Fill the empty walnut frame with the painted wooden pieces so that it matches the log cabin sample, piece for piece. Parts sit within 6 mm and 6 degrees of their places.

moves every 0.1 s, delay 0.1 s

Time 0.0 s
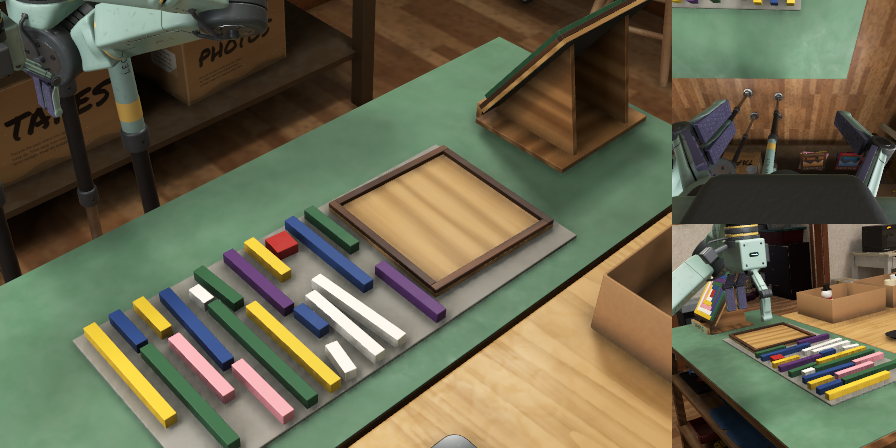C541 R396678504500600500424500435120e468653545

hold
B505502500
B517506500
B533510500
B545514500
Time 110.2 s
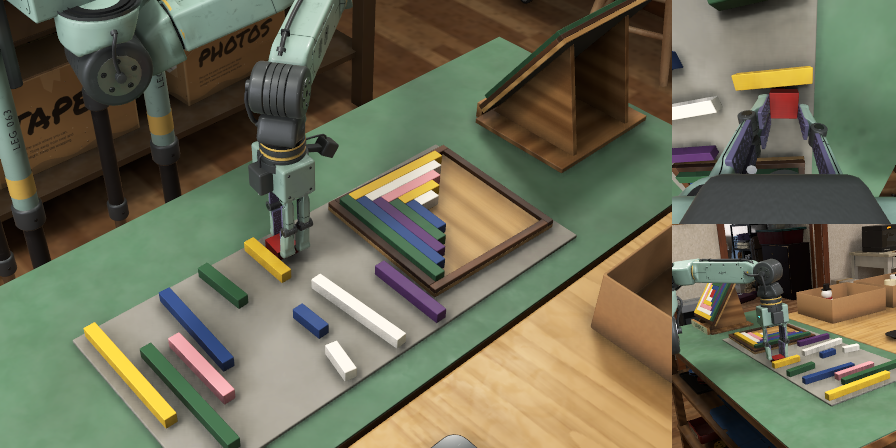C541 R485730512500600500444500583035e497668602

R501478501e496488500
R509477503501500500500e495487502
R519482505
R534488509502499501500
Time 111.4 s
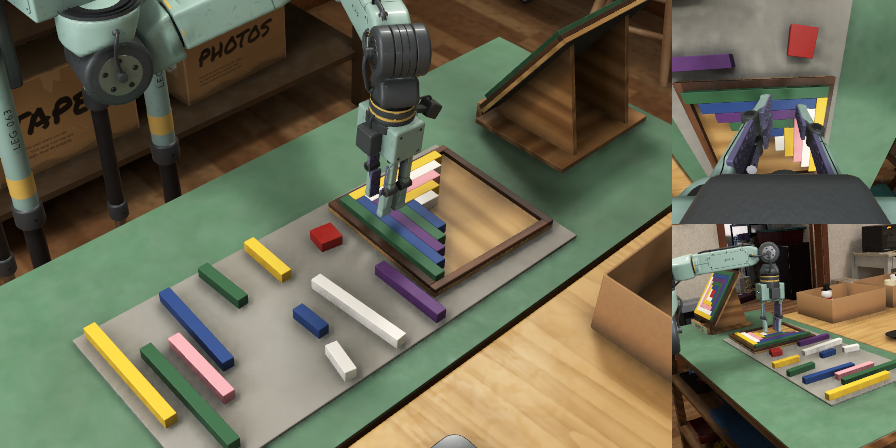C541 R520719522495600505441493580030e496668605

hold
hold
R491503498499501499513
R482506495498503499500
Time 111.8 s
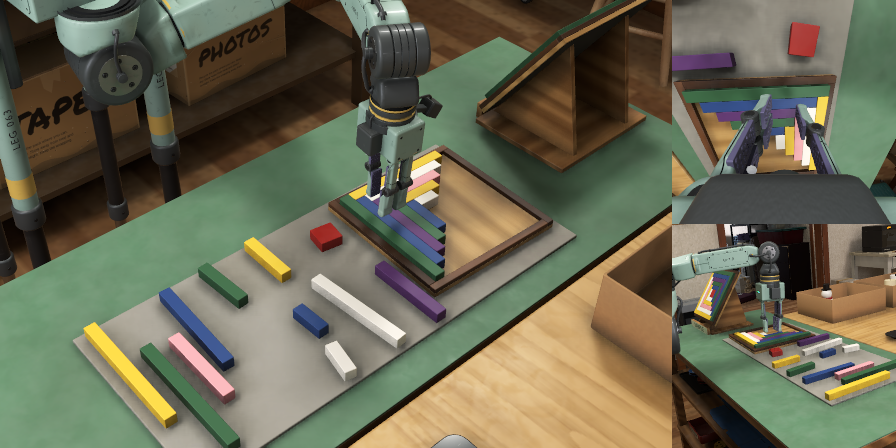C541 R520719522496600505441493580030e496667605

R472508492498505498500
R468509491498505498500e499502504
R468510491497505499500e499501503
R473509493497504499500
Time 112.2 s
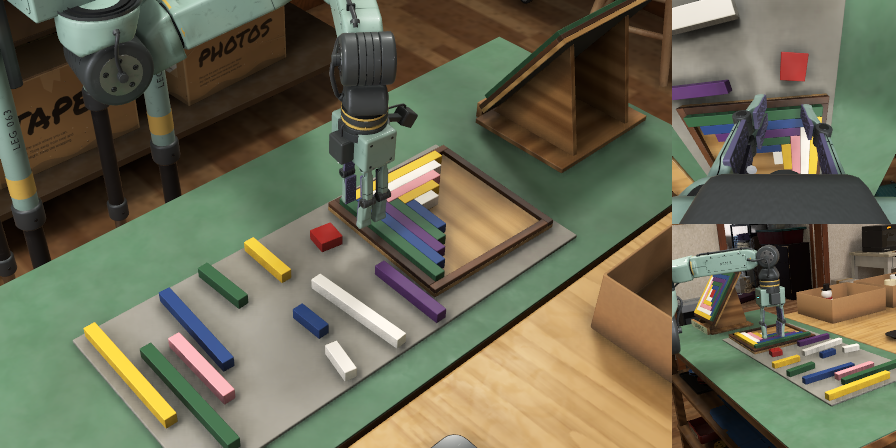C541 R510722519499600503445497584043e496669606

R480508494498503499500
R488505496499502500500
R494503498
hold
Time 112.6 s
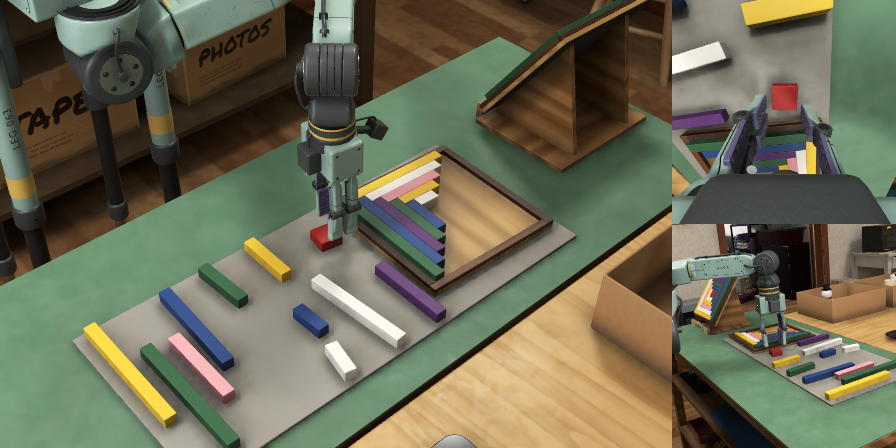C541 R501725517500600500449500586043e496670607

hold
hold
hold
R501504500
R501508500
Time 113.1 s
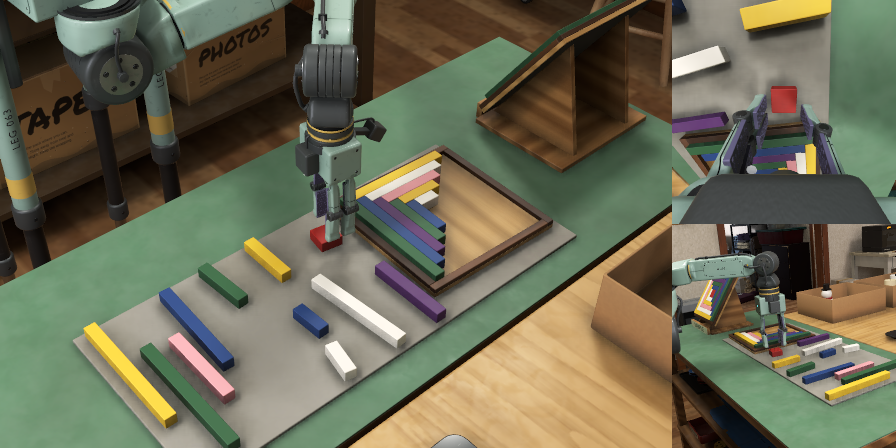C541 R501726517500600500449500586043e496670607

R500510500
R500510500
hold
hold
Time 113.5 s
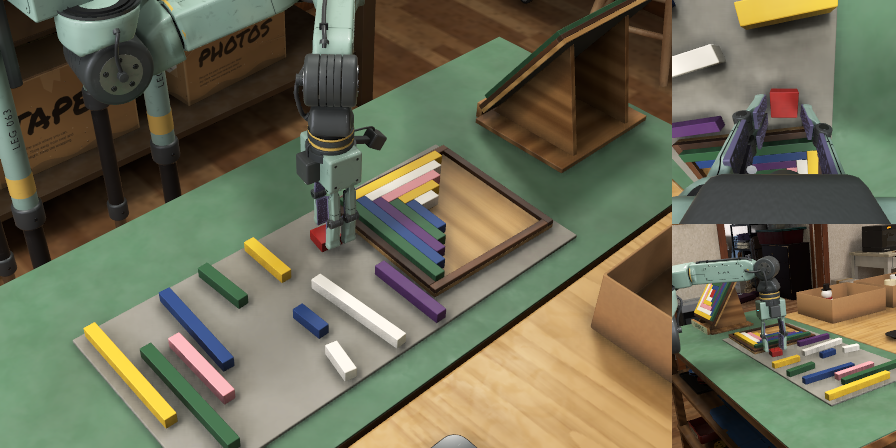C541 R501730517500600500449500586043e496672607

hold
R500500500500500499487
hold
hold
hold
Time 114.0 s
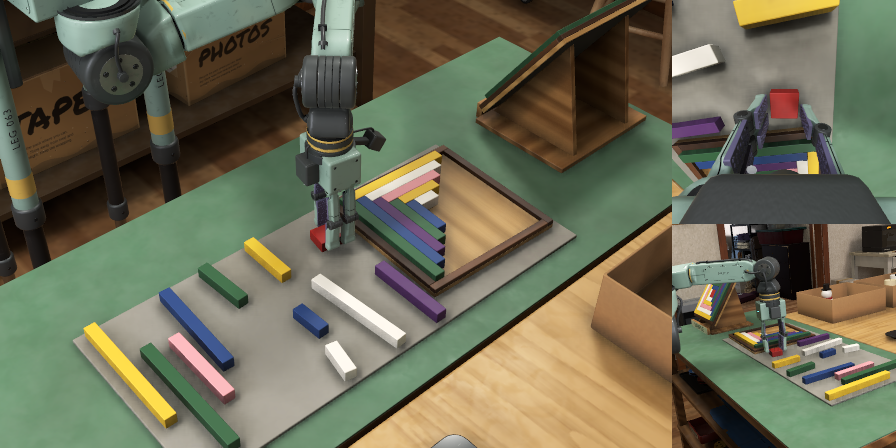C541 R501730517500600500449500586039e496672607

hold
hold
R500494500500500500494
R500483500e497489499
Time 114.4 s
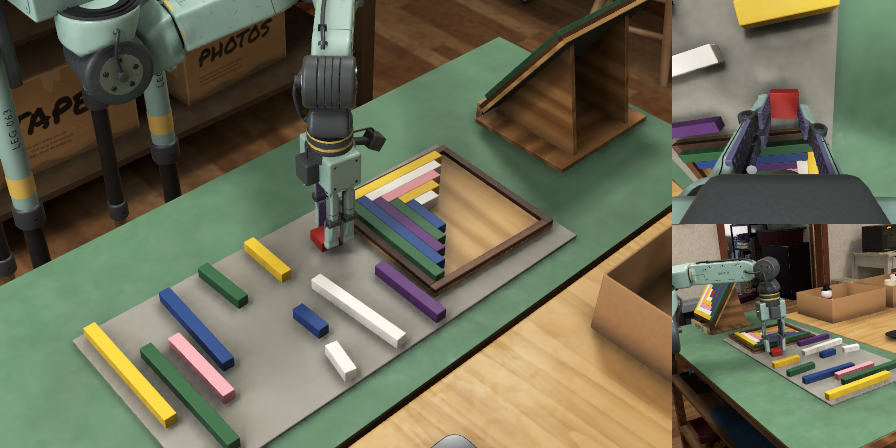C541 R501730517500600500449500586035e496672607

R504477502501500501500
R512478504501499501500
R524485506502498501500
R537490510503496502500e500496498
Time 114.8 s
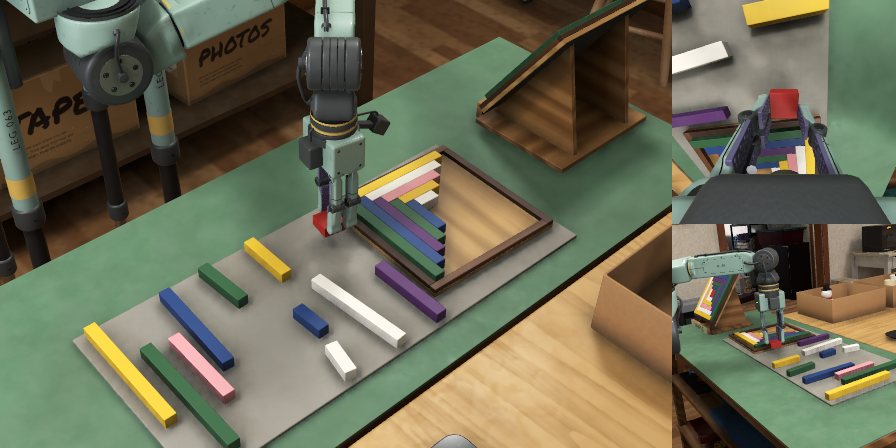C541 R503722518500600501449499586035e495668607

R545495512503496502500e502499495
R549497514503496502500e503501494
R549500514504496501500e505502490
R549501514504496501500e506503488
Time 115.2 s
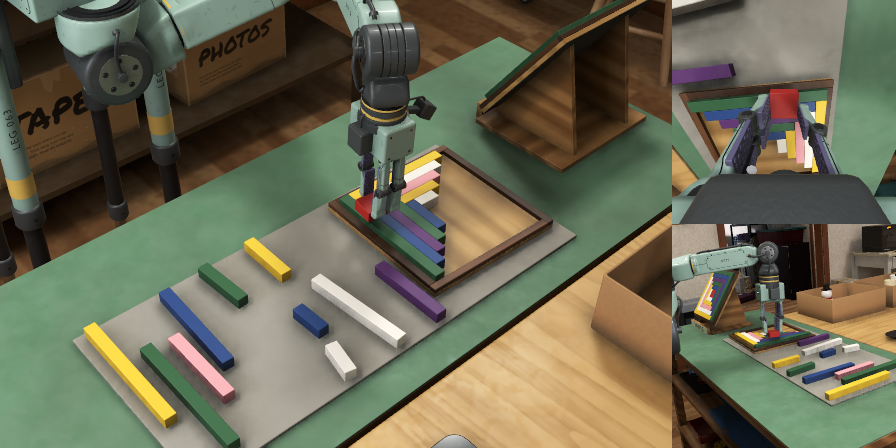C541 R520719522496600505445494583035e496668605

R545503512503496501500e506502487
R540504511503496501500e506502486
R531504509502497500500e505502488
R521503506502498500500
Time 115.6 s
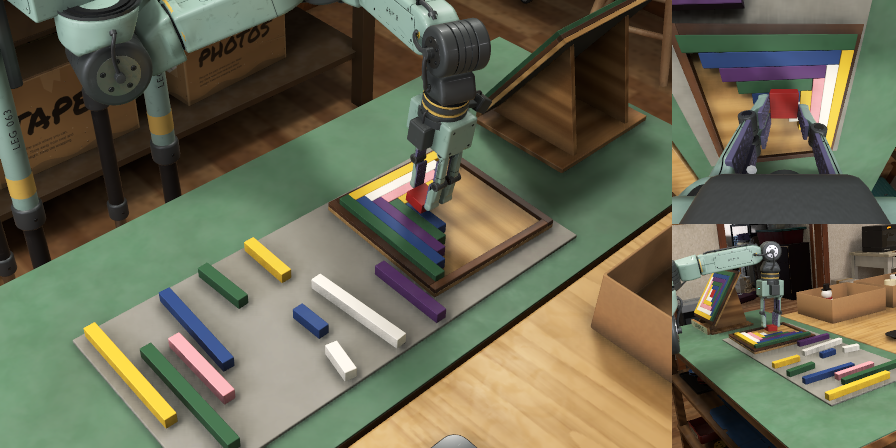C541 R539720527492599509440488579035e498669600

R512502504
hold
hold
hold
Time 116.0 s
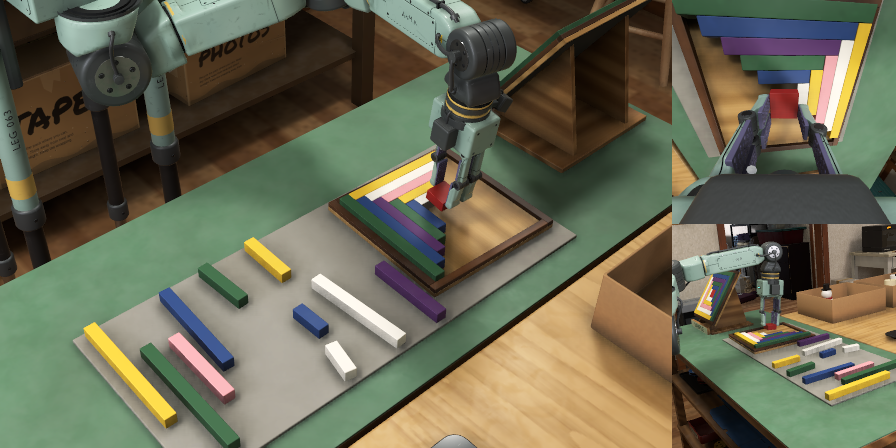C541 R545721529492599510439487578035e499670597

hold
hold
R500506499
R501512499
R500515500
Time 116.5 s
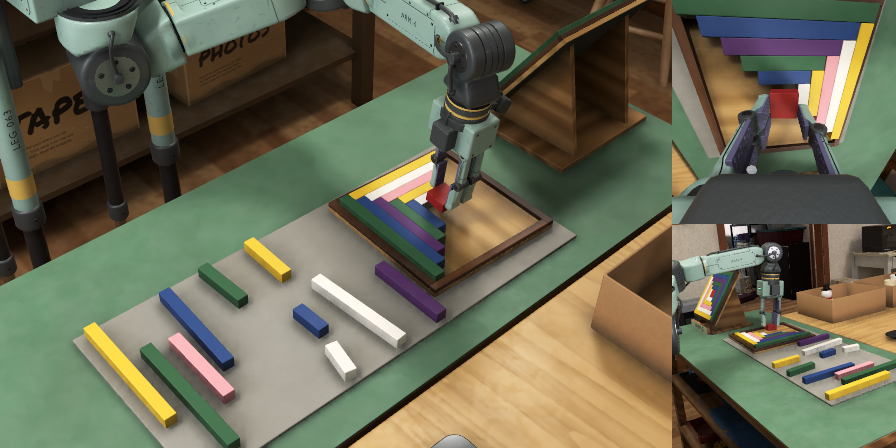C541 R545722529492599510439487578035e499670598

R500512500
R498509499
R497506498
hold
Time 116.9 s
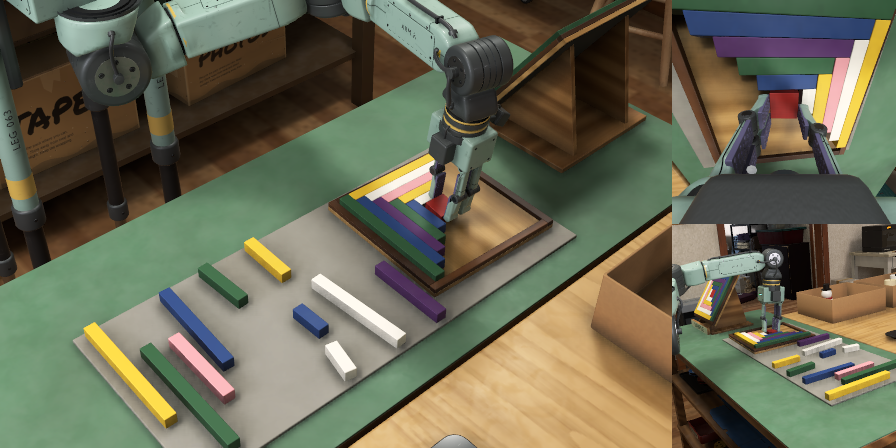C541 R544727529492599511439487578035e500673598

R500500500500500500510
R500500500499500500507
hold
R500500500500500500500
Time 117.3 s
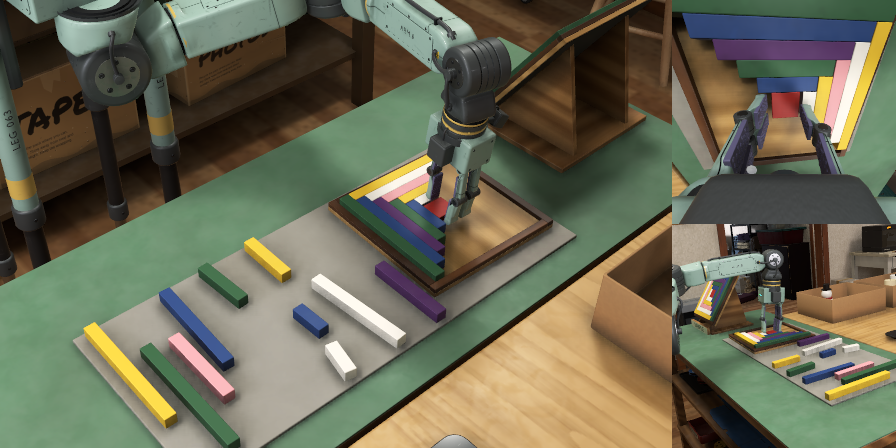C541 R544727528492599510439488578042e500674598

hold
R498500503
R495500506e497496507
R496500505
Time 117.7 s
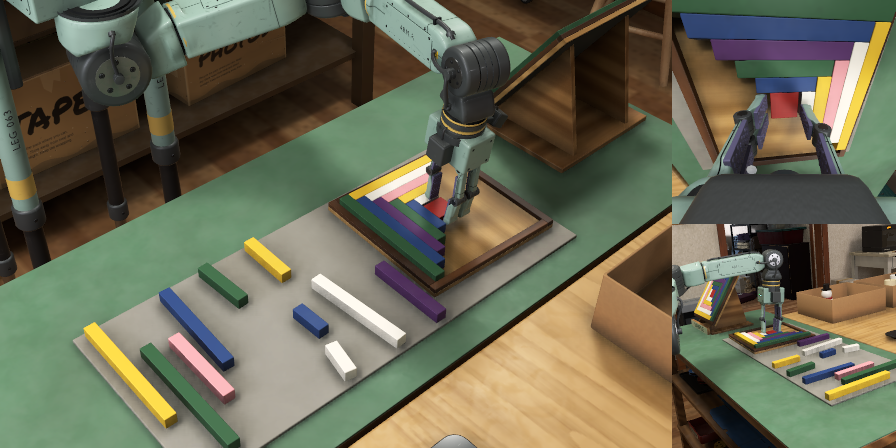C541 R543727529492599510439487578042e500674599

hold
R500500499
R502498497
R503491495
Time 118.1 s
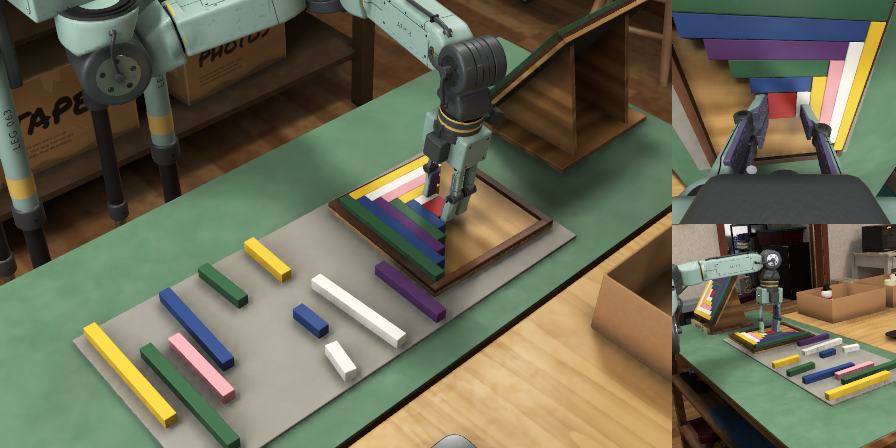C541 R543727530492599510439487578042e499673600

R504486493500499500483
R498487487500495500500
R492492480499490500500
R485496473499486499500e502494488
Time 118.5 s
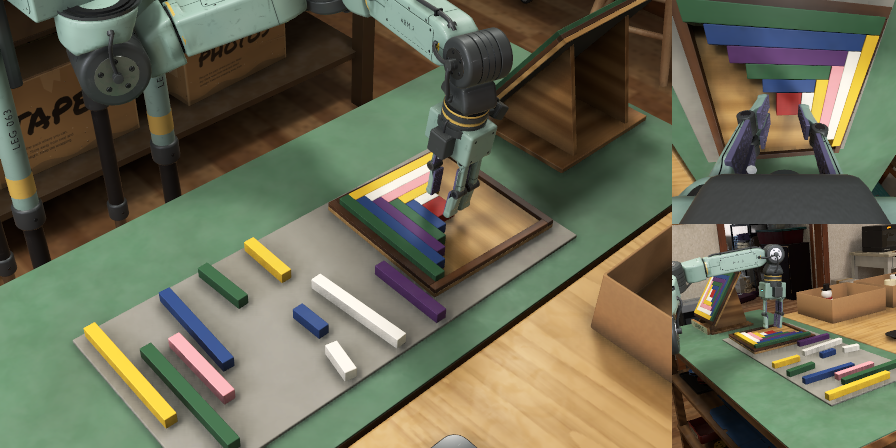C541 R543722526492599510435487575033e500671597

R481498467499482498500e502492485
R479499463499480498500
R479500463499479499500
R480500464498480499500
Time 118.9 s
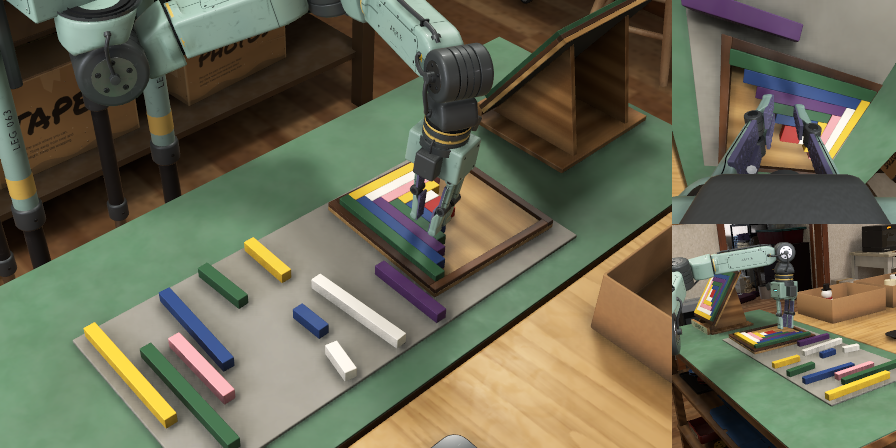C541 R535722512492599506418490556025e501669591

R480500463499479498500e502494480
R480500463499479498500e501492479
R480500464499480498500e501493478
R480500464499480498500e501495477
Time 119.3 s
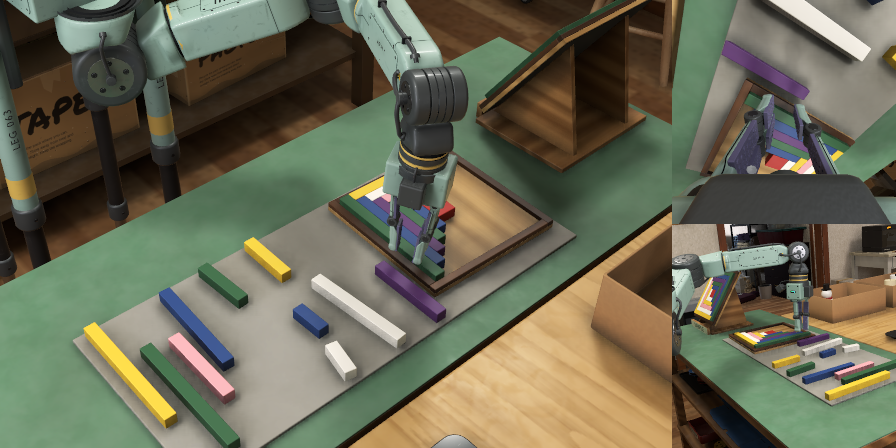C541 R527722497493600503405493530025e502667582

R480499464499480498500e500494475
R480499463499479498500e499493474
R480500464499479499500e499495472
R480500464500480499500e497493471
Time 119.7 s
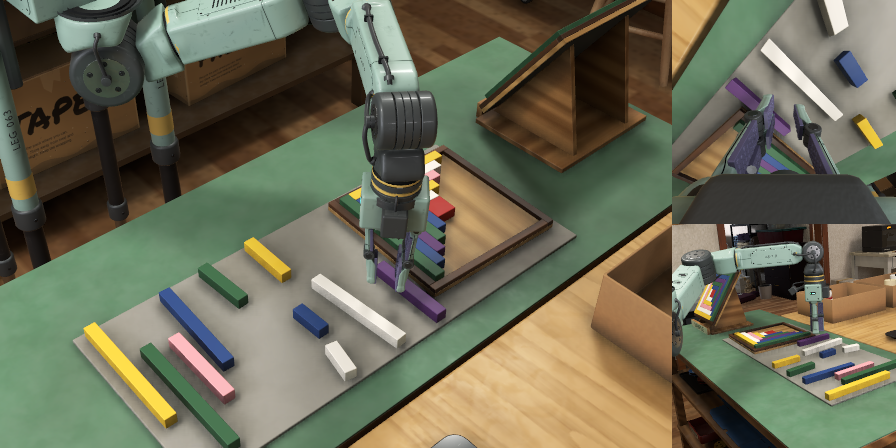C541 R518721482496600500400496501025e502664572

R480501464500480498500
R480502464500480498500
R480504464500480498500
R483507469500482498500
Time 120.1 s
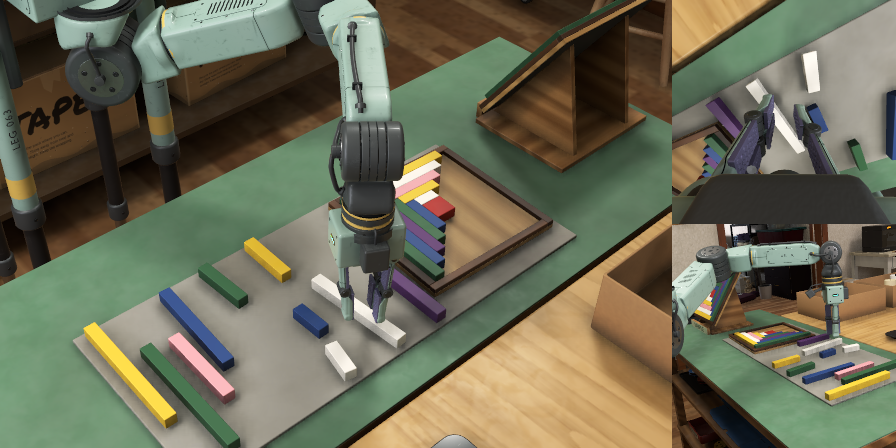C541 R510722467498600500404498472025e501662559

R485508473500485498500e494499475
R489508481500489499500e495499482
R493505488500493499500
R497503495
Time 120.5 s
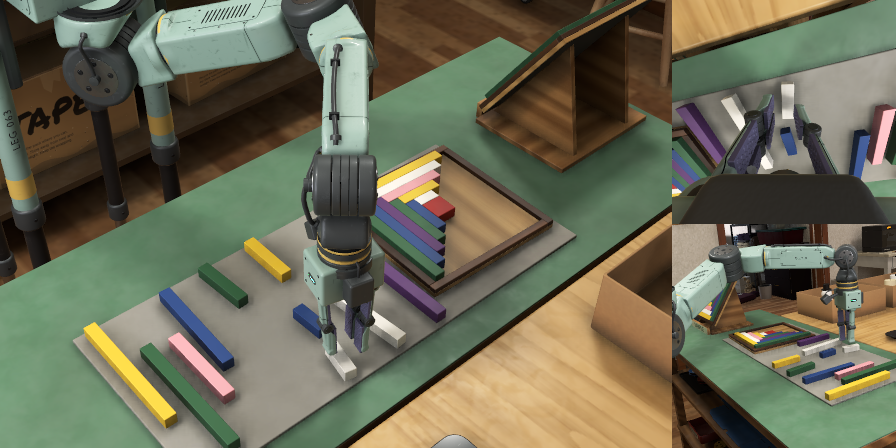C541 R504725457500600501411500454025e498662548

R499501498
hold
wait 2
R500504500
R500508500
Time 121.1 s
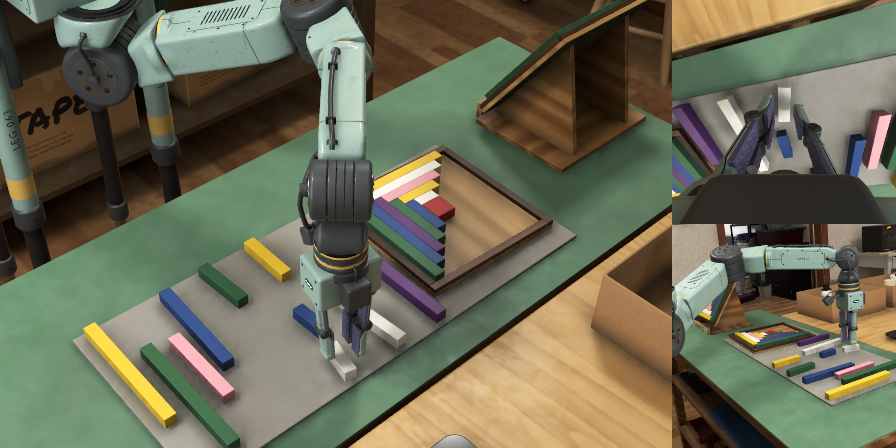C541 R504726456500600500412501453025e498663546

R500511500
R500510500
R500506500
hold
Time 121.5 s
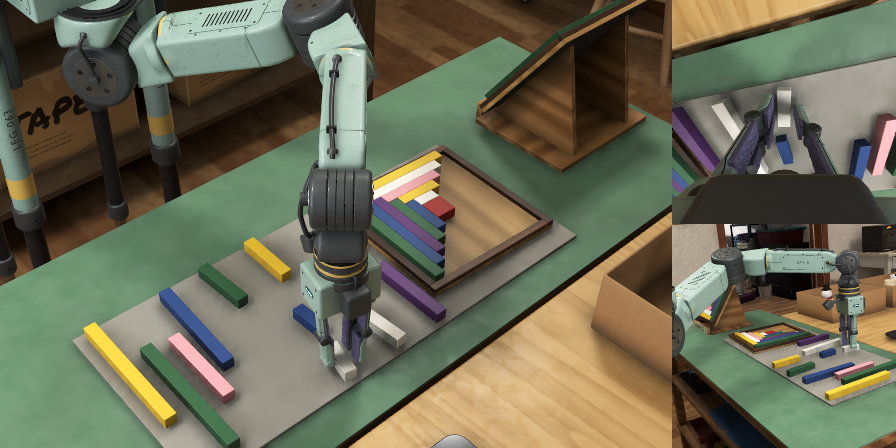C541 R504729456500600500412501453025e499665546

hold
R500500500499500501488
hold
R500500500500500500500
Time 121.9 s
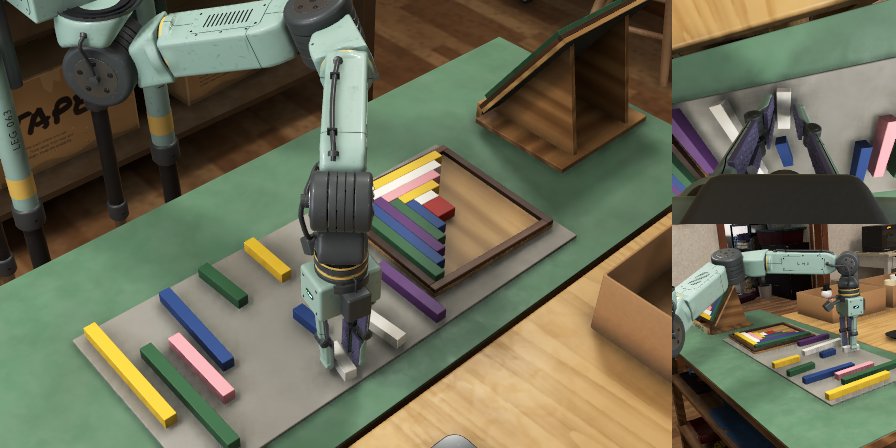C541 R504730456500600500412500453023e499665547

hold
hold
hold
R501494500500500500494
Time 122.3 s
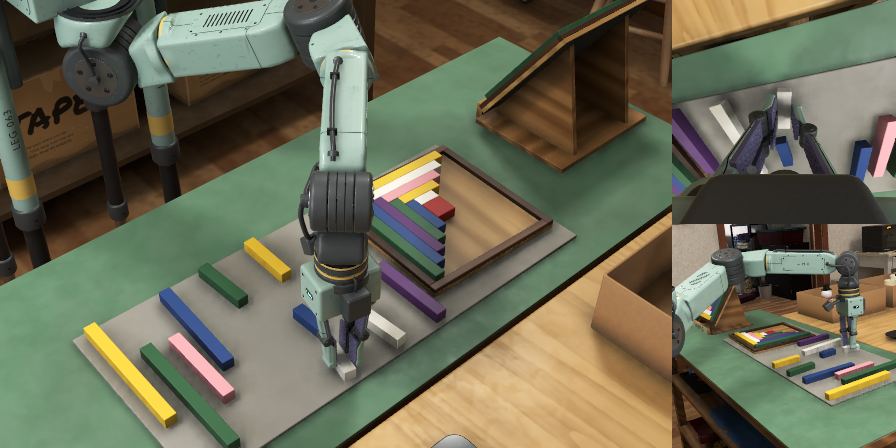C541 R504730456500600500412500453017e499665547

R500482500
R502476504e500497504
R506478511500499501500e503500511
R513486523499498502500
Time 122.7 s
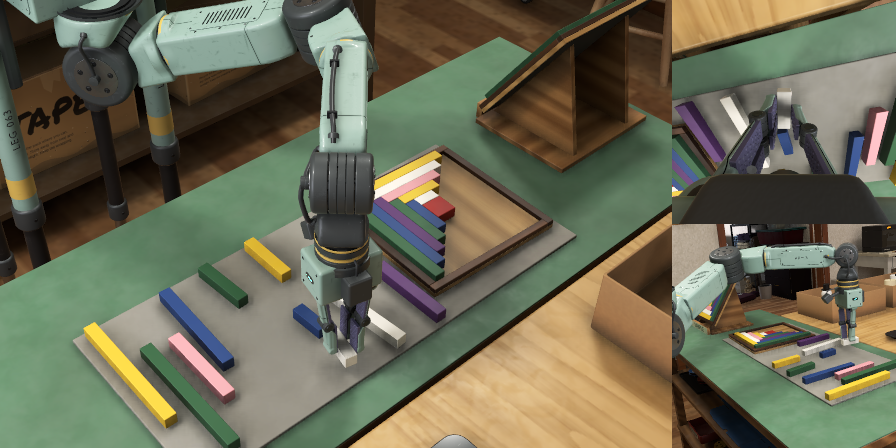C541 R504723457500600500412500453017e499664547

R520491536498498503500
R524495544498497504500
R526497547498497505500e505502546
R525499546499497504500e502502544
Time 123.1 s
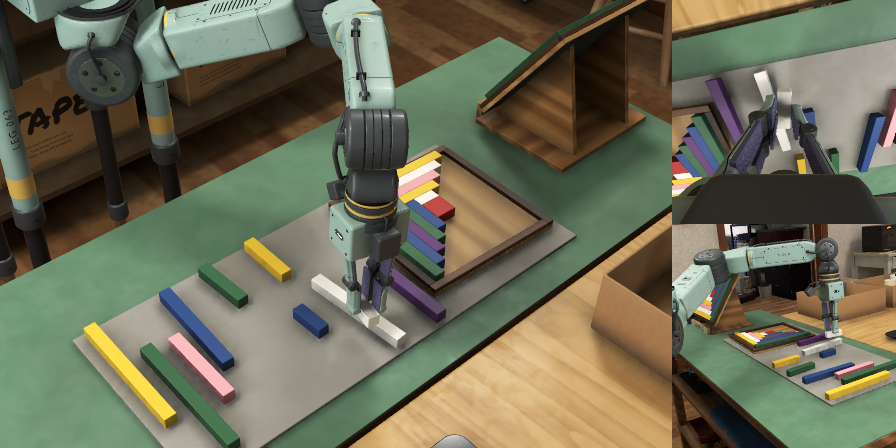C541 R514719475495600496414494449017e502665566

R525499546498497504500e501504542
R525500546498497504500e499505541
R526501546498497504500e497506540
R525501546498498504500e496507536
